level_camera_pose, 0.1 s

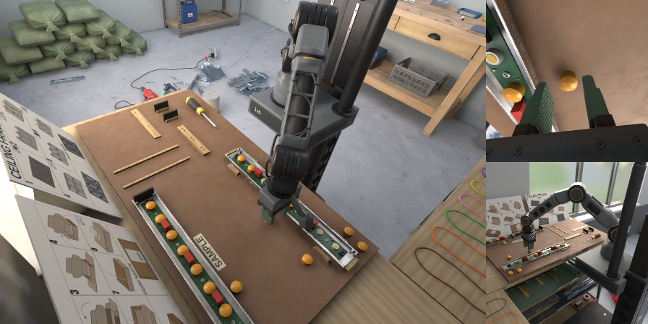R 138 614 431, 0 100 0, -77 0 -64, 38. Base. Camera 680, 6 71 70, 100 -9 0
R534653358500600500423500436038 B500500500

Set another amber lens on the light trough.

R534655358500600500423500436038
